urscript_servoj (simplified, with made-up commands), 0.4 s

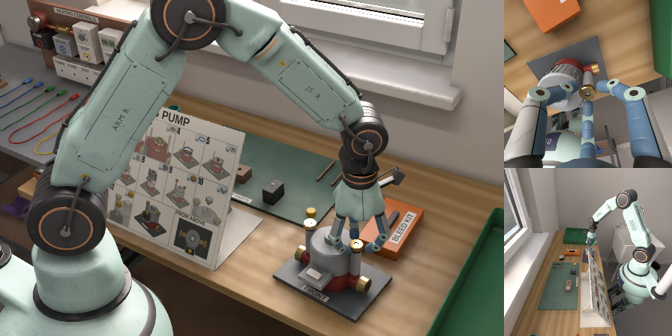R joints 46 27 107 8 41 92, 321 -340 135, 0 0 -100, -80 -60 0, 32, tips 0 -24 146, 21 12 146, -21 12 146. Torso joints 280. Base. Camera -443 -704 936, 63 50 -59, 57 -82 -7
servoj([0.7946, 0.4644, 1.8733, 0.1465, 0.7161, 1.6014])
rq_move(198)
set_thumb([0.000, -0.024, 0.146])
set_index([0.021, 0.012, 0.146])
set_middle([-0.021, 0.012, 0.146])
set_torso([0.280])
set_base([0.000, 0.000, 0.0000])

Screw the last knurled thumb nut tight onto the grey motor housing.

servoj([0.7941, 0.4645, 1.8730, 0.1448, 0.7164, 0.7347])
rq_move(197)
set_thumb([0.000, -0.024, 0.147])
set_index([0.021, 0.011, 0.146])
set_middle([-0.022, 0.012, 0.146])
set_base([0.000, 0.000, 0.0004])
